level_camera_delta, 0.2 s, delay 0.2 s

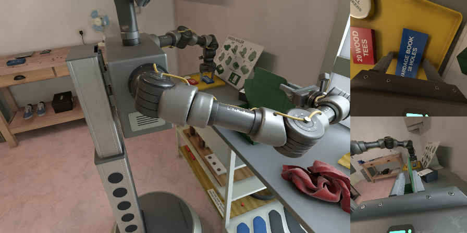R 431 407 838, -38 0 93, 93 0 38, 22. L 188 633 1522, -6 98 17, 95 0 32, 79. Base. Camera 654, -4 53 85, 100 7 0

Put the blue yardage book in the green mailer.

R500500500500500499478 L500500500500500500474 B500500500
